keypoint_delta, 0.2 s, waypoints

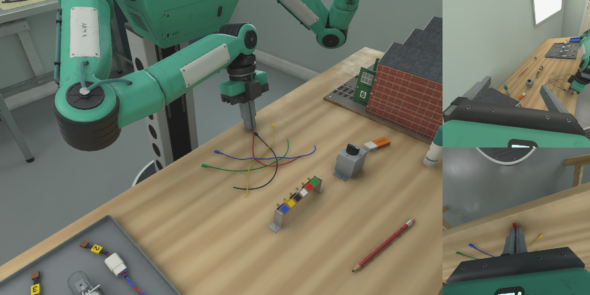R 56 501 696, 14 97 -21, 82 0 57, 3. L 343 174 833, -11 28 -95, -88 42 22, 110. Camera 1377, -2 64 77, 100 3 0

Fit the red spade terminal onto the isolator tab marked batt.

R504487503508499503502498497 L500500500500500500500500500
